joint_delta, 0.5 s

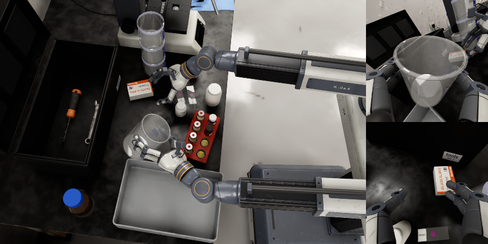R joints 14 80 170 27 -41 46, 785 -281 939, 70 13 -71, 24 -97 6, 76, tips 0 -47 145, 12 46 146, -12 46 146. L joints -5 77 175 92 -41 -43, 793 -60 1044, 68 -72 -14, -67 -52 -53, 91, tips 0 58 145, 12 -51 146, -12 -50 146. Torso joints 705. Camera 711 331 2033, -2 -41 -91, -100 -1 3

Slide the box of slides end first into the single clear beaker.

R477496570327556721501t500500500i500500500m500500500 L469447533712487126485t500490501i500511500m500510500
